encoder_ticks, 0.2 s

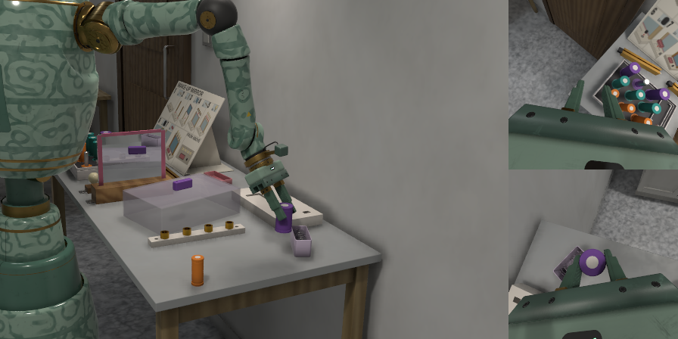R joints 37 106 -113 98 34 -38 -12, 22 -728 120, -14 -56 -81, -97 23 1, 40. L joints 95 59 -121 106 52 -38 -107, 544 292 203, 61 -17 -78, -25 -97 1, 34. Torso joints 384. Base. Camera -1317 -1070 634, 91 29 -28, 31 -95 3
2474,3254,761,3166,2434,1610,1917,40,3134,2719,671,3252,2634,1611,831,34,384,0,0,2048

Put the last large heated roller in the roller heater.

2504,3300,802,3285,2415,1517,1871,34,3134,2719,671,3252,2634,1611,831,34,384,0,0,2048
